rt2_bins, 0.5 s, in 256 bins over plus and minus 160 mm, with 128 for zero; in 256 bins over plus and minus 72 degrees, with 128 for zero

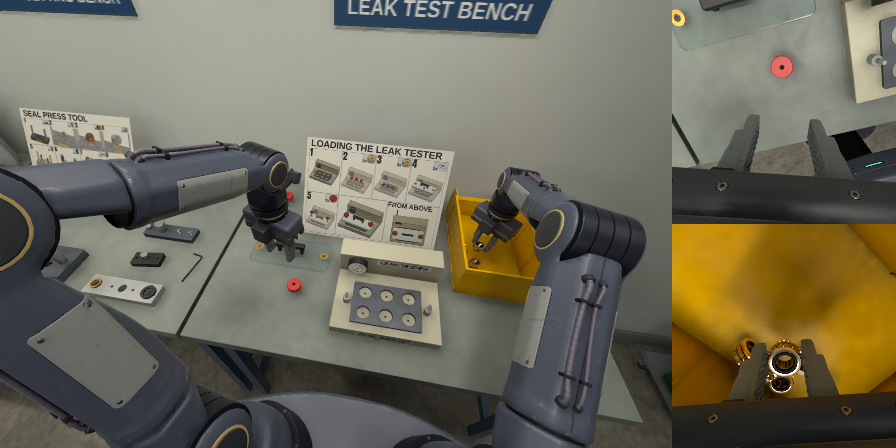R 632 -319 60, 1 0 -100, -72 -69 0, 30. L 402 198 207, 0 0 -100, -35 -94 0, 44. Base. Camera 52 13 702, 67 12 -74, 17 -99 0

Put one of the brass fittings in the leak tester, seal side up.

0 128 128 172 128 128 128 254 128 128 128 128 128 128 154 128 128 128
